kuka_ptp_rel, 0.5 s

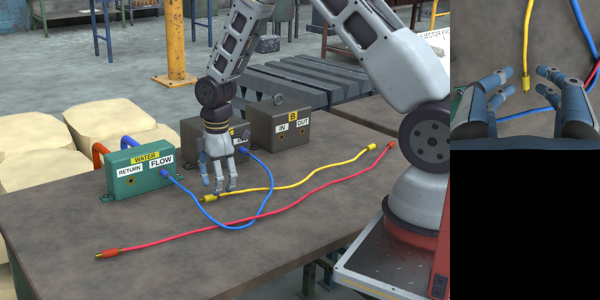R joints 3 40 112 0 27 -154, 768 -28 883, 1 0 -100, -88 48 -1, 37, tips 19 -26 146, 18 27 147, -18 27 147, -18 -26 146. Torso joints 472. Camera 86 911 1490, 52 -75 -40, -82 -57 -1

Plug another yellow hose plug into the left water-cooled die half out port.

PTP_REL {A1 0.25, A2 2.63, A3 -0.13, A4 -0.04, A5 -2.49, A6 -0.75}
GRIP(26.5)
SET_thumb({thumb_x 0.0, thumb_y 5.7, thumb_z 0.0})
SET_index({index_x 0.0, index_y -6.3, index_z 0.0})
SET_middle({middle_x 0.0, middle_y -6.6, middle_z 0.0})
SET_ring({ring_x 0.0, ring_y 5.9, ring_z 0.0})
